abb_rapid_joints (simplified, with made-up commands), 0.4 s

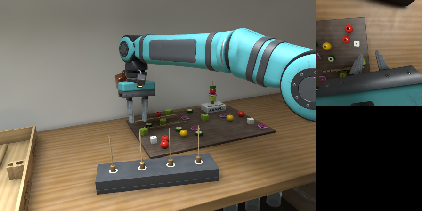R joints -39 22 70 7 94 14, 664 521 92, -16 3 -99, -42 90 9, 36. Base. Camera -182 475 419, 95 -3 -32, -4 -100 -5
MoveAbsJ [-38.9,22.2,70.0,6.9,93.6,13.8], v10, fine, tool0;
g_MoveTo 36.1;
Set_base [0.0,0.0,0.0];

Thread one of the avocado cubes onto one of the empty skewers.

MoveAbsJ [-37.7,23.1,71.6,0.4,85.6,2.8], v150, fine, tool0;
